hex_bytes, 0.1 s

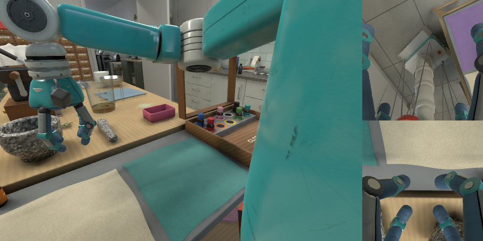R -228 172 291, -1 100 -1, -100 -1 10, 42, tips 0 -28 124, 28 0 124, 0 27 123, -28 0 123. L -378 -17 -250, -1 100 -1, -86 0 52, 126, tips 0 73 123, 73 0 123, 0 -73 123, -73 0 123. Base. Head -60 24. Camera 1151, 0 41 91, 100 0 0

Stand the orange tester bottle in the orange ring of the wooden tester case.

8A48DC8107FC80F801A9C800800800800800800800800800800800800800800800800800800000800800800800800800800800800800800800800800800800800
